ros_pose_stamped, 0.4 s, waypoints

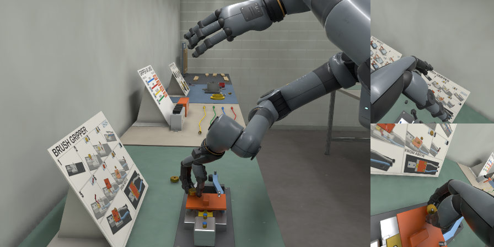R 577 -112 78, -1 -1 -100, 61 -79 0, 20, tips 14 28 123, 25 65 125, 6 65 124, -14 43 56. L 541 4 500, 48 -68 -55, -80 -60 5, 96, tips 17 13 122, 29 -106 123, 6 -107 125, -18 -107 121. Base. Camera 599 853 505, 0 -97 -23, -100 0 0
right_pose: {position: {x: 0.5772, y: -0.1116, z: 0.0782}, orientation: {x: 0.947, y: 0.322, z: -0.007, w: 0.003}}
right_gripper: {position: 0.0200}
right_thumb: {thumb_x: 0.0142, thumb_y: 0.0282, thumb_z: 0.1233}
right_index: {index_x: 0.0251, index_y: 0.0646, index_z: 0.1246}
right_middle: {middle_x: 0.0056, middle_y: 0.0649, middle_z: 0.1243}
right_ring: {ring_x: -0.0136, ring_y: 0.0431, ring_z: 0.0561}
left_pose: {position: {x: 0.5410, y: 0.0036, z: 0.5000}, orientation: {x: 0.793, y: -0.382, z: 0.416, w: 0.229}}
left_gripper: {position: 0.0960}
left_thumb: {thumb_x: 0.0168, thumb_y: 0.0126, thumb_z: 0.1220}
left_index: {index_x: 0.0291, index_y: -0.1060, index_z: 0.1235}
left_middle: {middle_x: 0.0056, middle_y: -0.1069, middle_z: 0.1246}
left_ring: {ring_x: -0.0180, ring_y: -0.1070, ring_z: 0.1210}
base: {forward: 0.0000, left: 0.0000, turn_left: 0.000}

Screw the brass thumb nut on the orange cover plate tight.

right_pose: {position: {x: 0.5760, y: -0.1125, z: 0.0789}, orientation: {x: 0.948, y: 0.319, z: -0.007, w: 0.003}}
right_gripper: {position: 0.0208}
right_thumb: {thumb_x: 0.0147, thumb_y: 0.0269, thumb_z: 0.1234}
right_index: {index_x: 0.0251, index_y: 0.0659, index_z: 0.1248}
right_middle: {middle_x: 0.0056, middle_y: 0.0659, middle_z: 0.1243}
right_ring: {ring_x: -0.0135, ring_y: 0.0431, ring_z: 0.0560}
left_pose: {position: {x: 0.5398, y: 0.0023, z: 0.5006}, orientation: {x: 0.793, y: -0.382, z: 0.416, w: 0.229}}
